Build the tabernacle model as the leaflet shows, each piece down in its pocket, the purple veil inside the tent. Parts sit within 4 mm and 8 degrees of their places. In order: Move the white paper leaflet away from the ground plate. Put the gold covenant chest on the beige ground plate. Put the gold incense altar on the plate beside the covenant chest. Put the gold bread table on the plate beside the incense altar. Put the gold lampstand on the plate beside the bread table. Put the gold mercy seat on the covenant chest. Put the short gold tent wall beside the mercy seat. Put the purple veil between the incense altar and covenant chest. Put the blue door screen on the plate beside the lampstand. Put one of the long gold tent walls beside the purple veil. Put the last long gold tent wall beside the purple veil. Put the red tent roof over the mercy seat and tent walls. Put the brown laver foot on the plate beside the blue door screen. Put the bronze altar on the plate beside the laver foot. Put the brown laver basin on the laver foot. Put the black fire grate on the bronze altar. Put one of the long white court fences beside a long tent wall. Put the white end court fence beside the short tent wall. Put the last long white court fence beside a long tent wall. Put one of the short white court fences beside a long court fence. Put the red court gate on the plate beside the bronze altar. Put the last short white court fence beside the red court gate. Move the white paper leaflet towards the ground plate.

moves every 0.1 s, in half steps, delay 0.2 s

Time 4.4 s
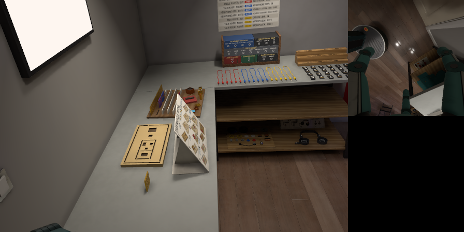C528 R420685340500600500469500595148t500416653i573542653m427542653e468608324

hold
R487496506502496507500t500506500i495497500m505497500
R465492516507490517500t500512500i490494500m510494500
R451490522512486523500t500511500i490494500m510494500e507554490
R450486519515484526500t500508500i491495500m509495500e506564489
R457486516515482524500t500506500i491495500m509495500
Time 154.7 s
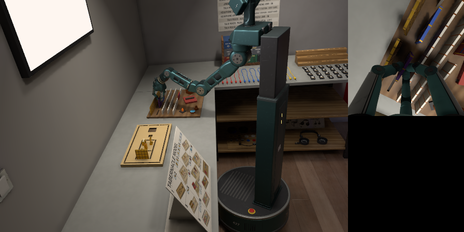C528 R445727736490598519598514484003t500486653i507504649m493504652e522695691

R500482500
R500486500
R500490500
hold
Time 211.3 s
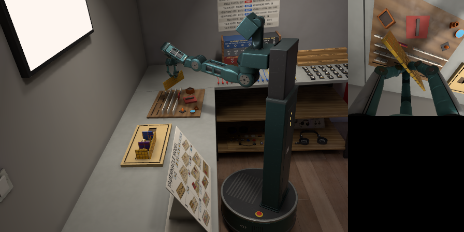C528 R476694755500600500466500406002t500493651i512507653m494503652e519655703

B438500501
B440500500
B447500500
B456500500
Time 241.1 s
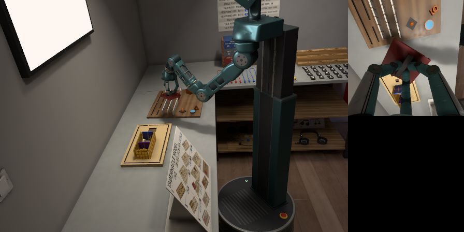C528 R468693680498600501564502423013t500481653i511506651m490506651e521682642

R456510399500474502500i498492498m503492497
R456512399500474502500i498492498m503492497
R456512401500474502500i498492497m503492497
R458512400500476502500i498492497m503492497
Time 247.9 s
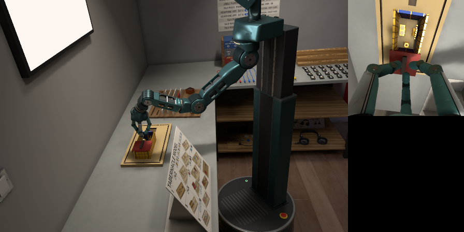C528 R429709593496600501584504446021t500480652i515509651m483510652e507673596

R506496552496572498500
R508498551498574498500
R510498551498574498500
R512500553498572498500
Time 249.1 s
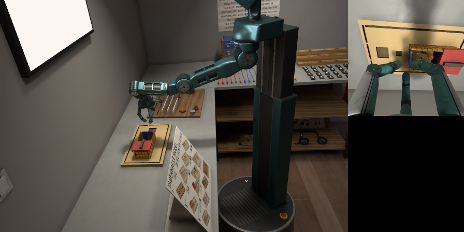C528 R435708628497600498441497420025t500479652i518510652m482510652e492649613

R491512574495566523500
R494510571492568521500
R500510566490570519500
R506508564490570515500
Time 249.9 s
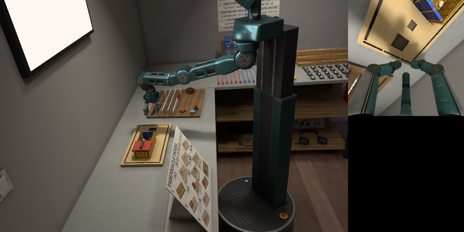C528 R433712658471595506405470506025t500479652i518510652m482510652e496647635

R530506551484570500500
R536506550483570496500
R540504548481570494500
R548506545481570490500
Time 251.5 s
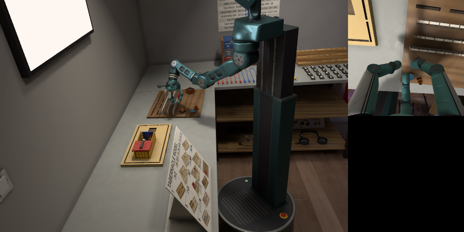C528 R476716695503600497560501580025t500479652i518510652m482510652e528671663

R550508528504572498500
R547508527504572500500
R547510525506572499500
R549510522506572499500
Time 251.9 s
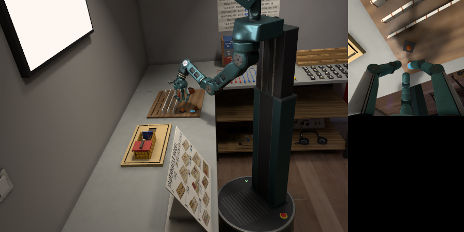C528 R489717702504600496593497537025t500479652i518510652m482510652e538682660

R549512518504574500500
R548516516504574500500
R546522513506570501500
R541528509504560502500
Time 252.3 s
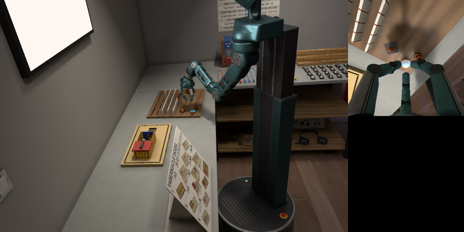C528 R499719707502600497598497482025t500479652i518510652m482510652e546690655

R533530504502546502500
R518526502502528500500
R506520501502512500500
R500512500
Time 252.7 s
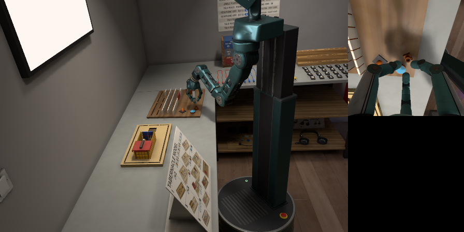C528 R508725709500600499581499441025t500479652i518510652m482510652e552696648

R500508500
hold
hold
hold
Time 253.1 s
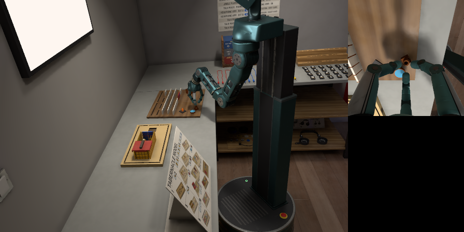C528 R509728709500600499577500436025t500479652i518510652m482510652e553697646

R500506498
R500514498502500500500
R500522498
R500524498
R500522500
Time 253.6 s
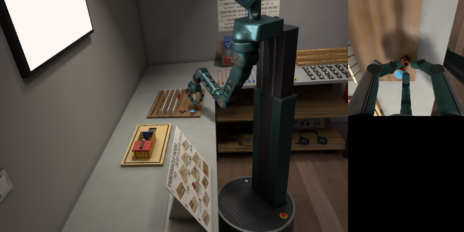C528 R509730709500600500577500436025t500479652i518510652m482510652e553697645

R500518500
R500512500
R502508500
hold
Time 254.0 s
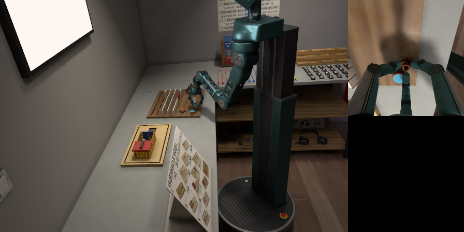C528 R509734709500600500577500437025t500479652i518510652m482510652e554698644

hold
hold
Rt500505500i496498500m503498500
hold
Rt500505500i496498500m504498500
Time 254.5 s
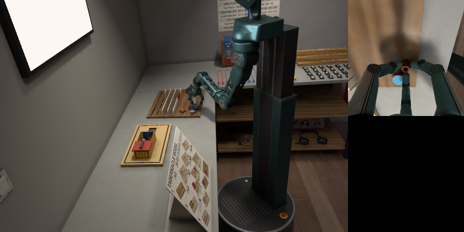C528 R509735709500600500577500437025t500480652i518510652m482510652e554698643

Rt500505500i496498500m504498500
Rt500505500i496498500m504498500
Rt500501499i499499499m501499499
Rt500505497i493496496m507496496
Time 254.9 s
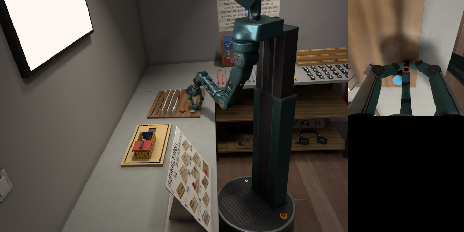C528 R509735709500600500577500437015t500486653i514508653m486508653e554698643

Rt500509495i488493493m512493493
Rt500512494i485492492m515492492
hold
hold
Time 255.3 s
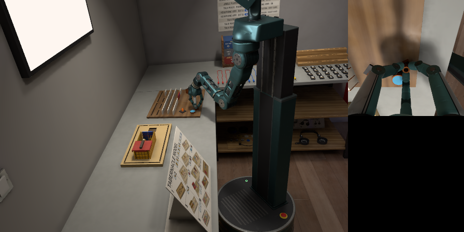C528 R509735709500600500577500437012t500487652i512507652m486508652e554698644

Rt500510495m515492492
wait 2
R500492500
R500486500
R500482500
R500482498
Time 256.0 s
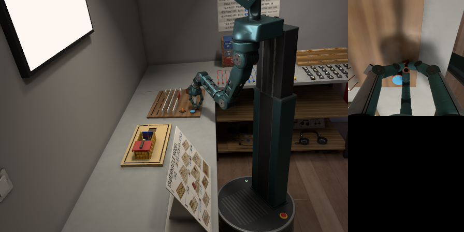C528 R509735709500600500577500437012t500487652i512507652m486508652e554698644

R500484500
R500488500
hold
hold
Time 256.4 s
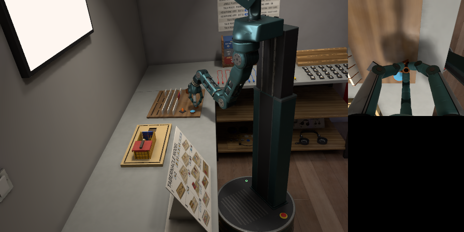C528 R509731709500600500577500437012t500487652i512507652m486508652e554698644

hold
R498490498
R495480495500498498500i487494493
R482468484500490498500
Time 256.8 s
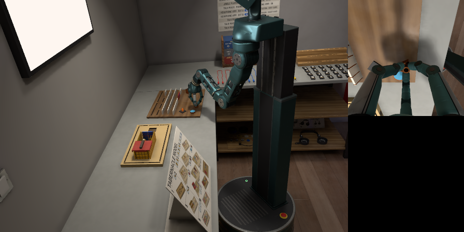C528 R509730709500600500577500437012t500487652i512507652m486508652e554698645

R466460470500484500500
R446460450498474500500
R430466434498468498500
R421474427498466498500
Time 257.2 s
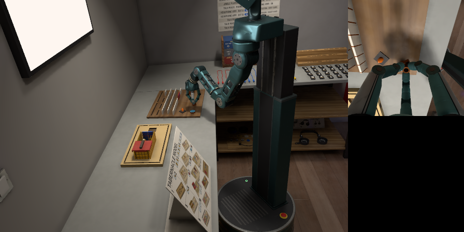C528 R504723704500600500583500444012t500487652i512507652m486508652e551697646

R417482425498466500500i487494493m515491491
R419488425496466500500i487494493
R419492425496466498500i487494493
R418494423498466500500i487494493
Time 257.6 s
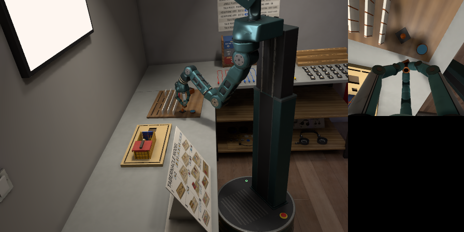C528 R486718688502600499594498467012t500487652i512507652m486508652e543695643

R418498423498466500500i487494493
R420502423498468500500i487494493
R420504423498468502500i487494493
R420508423498468502500i487494493
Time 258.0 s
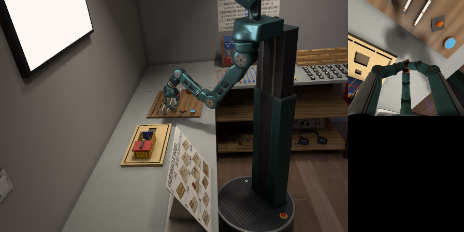C528 R469717672503600499600497492011t500487652i512507652m486508652e533692639

R420510423498468502500i487494493
R422514423498466502500i487494493
R422518423498466502500i487494493
R424526422500468504500i487494493m515491491
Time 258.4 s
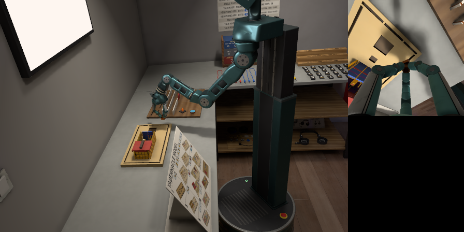C528 R451719655503600498599497516011t500487652i512507652m486508652e524687634

R429534426500468504500i487494493
R445538442500474504500i487495493
R463536460500482504500i487495493
R481528478498490504500t499510495i487495493m515491491
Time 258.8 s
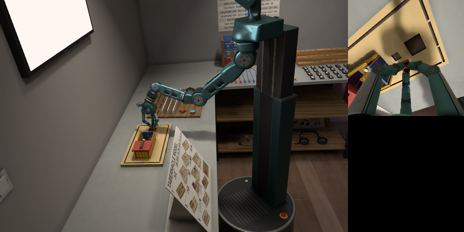C528 R435725638503600499592498540011t500487652i512507652m487508652e514680629

R493518493t499510495i487495493m515491491
R498510500500498502500t499510495i486495493m515491491
Rt499510495i486495493m515491491
R500502500t499510495i486495493m515491491
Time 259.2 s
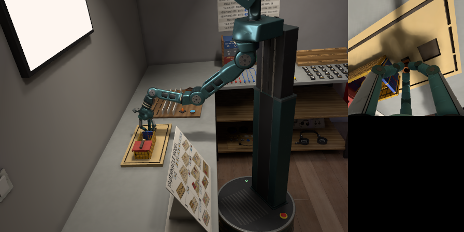C528 R432731634501600499589500546011t500487652i512507652m487508652e511677627

Rt499510495i486495493m515491491
Rt499510495i486495493m515491491
Rt499510495i486495493m515490491
Rt499510495i486495493m515490491
Rt499510495i486495493m515490491
Rt499510495i486495493m515490491
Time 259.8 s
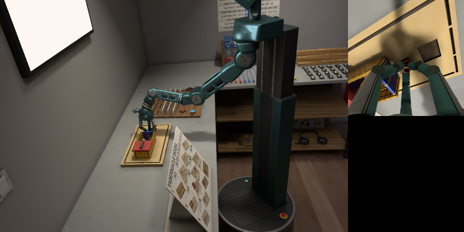C528 R432731634501600499589500546011t500487652i512507652m487508652e511677627

Rt499510495i486495493m515490491
Rt499510495i486495493m515490491
Rt499510495i486495493m515490491
Rt499510495i486495493m515490491
R500502500t499510495i486495493m515490491
R500506498t499510495i486495493m515490491
R500510498t499510495i486495493m515490491
R500510500500500502500t499510495i486495493m515490491
R500510500t499510495i487495493m515490491
R502508500t499510495i487495493m515490491
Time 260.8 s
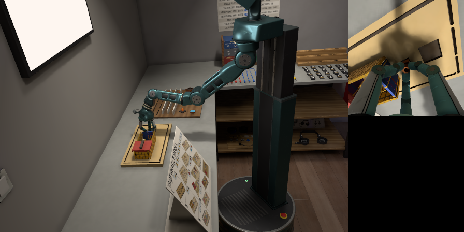C528 R432733634501600499589500546011t500487652i512507652m487508652e511677626

R502510500t499510495i487496493m515490491
R500510500t499510495i487496493m515490491
R498508500t499510495i487496493m515490491
R500508500t499510495i487496493m515490491
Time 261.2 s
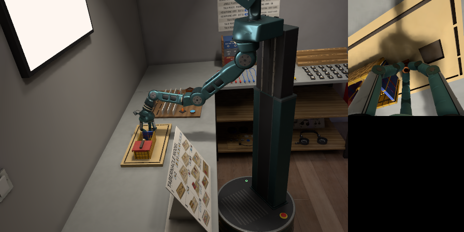C528 R432735634500600499589500546011t500487652i512507652m487508652e511678626

Rt499510495i487496493m515490491
Rt499510495i487496493m515490490
Rt499510495i487496493m515490490
Rt499510495i487496493m514490491
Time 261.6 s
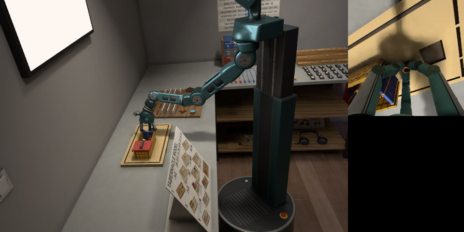C528 R432736634500600499589501546011t500487652i512507651m487508652e511678626

Rt499507496i490497495m511493494
Rt500502499i496499499m504497498
Rt500499500i501500500m499500500
Rt500499500
Rt500498500i501501500m499501500
Rt500498500i502501500m498501500
Rt500497500i503502500m498501500
Rt500498500i502501500
Rt500497500
Ri501501500
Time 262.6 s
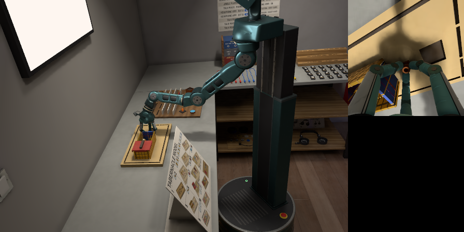C528 R432737634500600499589501546019t500483652i515509652m484509652e512678626

hold
Rt500499500
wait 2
R500492502t500494500i506503500m494503500
R500486502t500488500i510506500m489506500
R502480500t500484501i514508501m486508501
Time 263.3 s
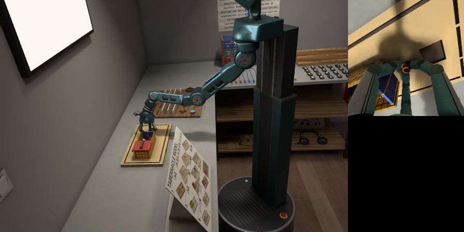C528 R432736634500600499589501546023t500480652i517510652m483510652e512678626

R502478500t500484501i515508501m485508501
R500478500t500490500m490506500
R500478504
R504472516500504498500
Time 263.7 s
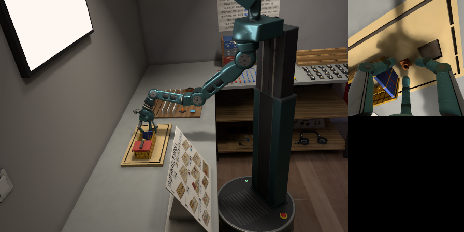C528 R432733634500600499589501546055t500463653i531518653m469518653e512679626

R506466530500508498500
R510466549500512500500
R516472565500514500500
R515482563500512498500
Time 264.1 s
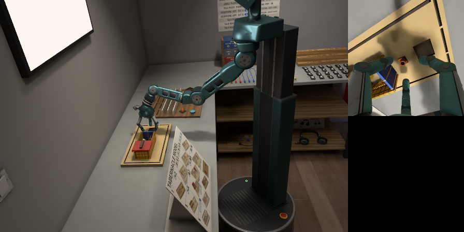C528 R433727638500600499590500544067t500458653i536521653m464521652e511678628

R512490551502510498500
R508494537502506500500
R505496526502504502500
R502498514
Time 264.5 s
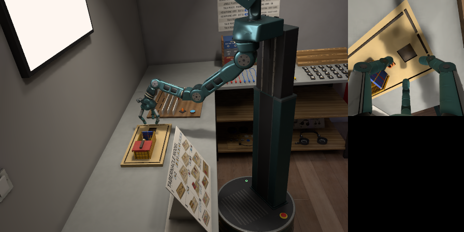C528 R436722650501600499594500535067t500458653i536521653m464521652e512677634

R500500504500502500500
R500498500
hold
B499500501
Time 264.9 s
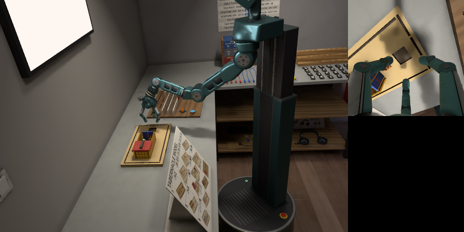C528 R436722654500600500594500533067t500458653i536521653m464521652e513677635

B493500507
B482500519
R504498500 B468499533
B456498546
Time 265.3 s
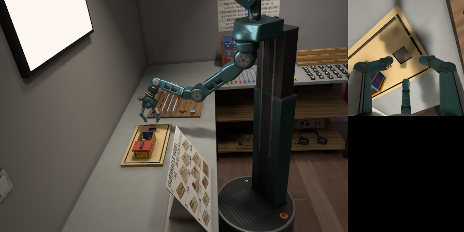C528 R437722653500600500594500534067t500458653i536521653m464521652e514677635

R508494499 B447497554
R504496500500498500500 B441497559
B438497562
B439496562
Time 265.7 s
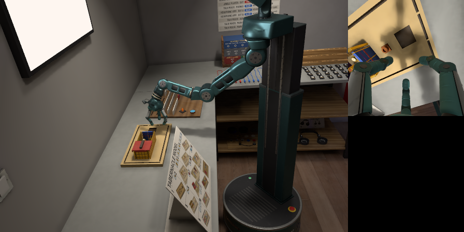C528 R449722641500600500589500545067t500458653i536521653m464521652e528677633

R500502500 B442497560
B448497552
B457498543
R496502499 B469499531
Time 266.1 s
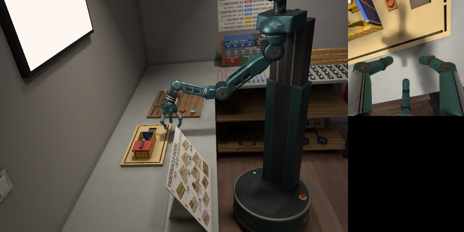C528 R471722628500600500579500562067t500458653i536521653m464521652e549676634

R494504500 B482499517
R494504500500502500500 B494500503
B500500488
B501500472
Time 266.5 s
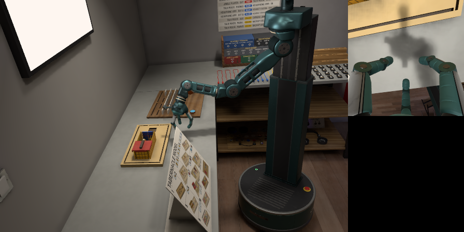C528 R483721623500600500572500569067t500458653i536521653m464521652e560676637

R499498502 B500500456
R502496507 B500500444
R503498507 B500500435
R500502502 B500500431
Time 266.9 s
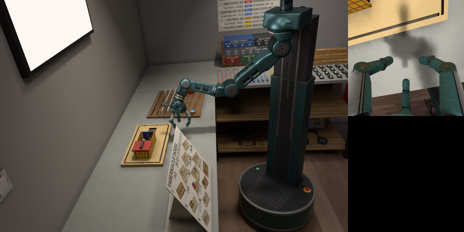C528 R481722634500600500578500563067t500458653i536521653m464521652e559677643

R498502500 B500500431
B500500436
B500500444
B500500457
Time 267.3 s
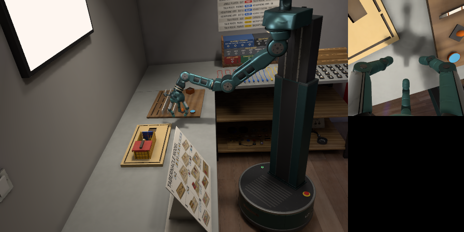C528 R480722667500600500589500546067t500458653i536521653m464521652e558677659

R500498498 B500500471
R500500496 B500500486
R499500494 B503500492
B509500484
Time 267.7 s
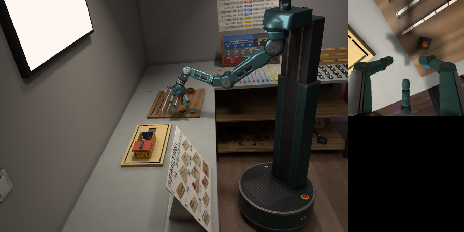C528 R483722689500600500594500534067t500458653i536521653m464521652e560677671

B517499470
R496502503 B524499456
B529498447
B533498438
